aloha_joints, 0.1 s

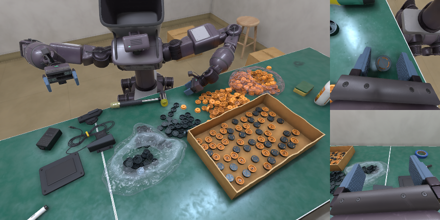R joints 109 113 -40 130 54 -26 -125, 714 -255 342, 87 48 -7, 49 -86 12, 94. L joints -45 83 69 141 -42 56 -88, 422 305 28, -13 -75 -64, -99 17 0, 56. Torso joints 41. Camera 1321 153 816, -68 0 -73, 3 100 -3
[-0.790, 1.445, 1.202, 2.465, -0.730, 0.980, -1.534, 0.60, 1.896, 1.976, -0.698, 2.269, 0.941, -0.447, -2.176, 1.00, 0.041]

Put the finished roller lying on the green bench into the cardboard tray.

[-0.789, 1.444, 1.201, 2.465, -0.730, 0.981, -1.535, 0.27, 1.896, 1.976, -0.698, 2.269, 0.941, -0.447, -2.175, 1.00, 0.041]
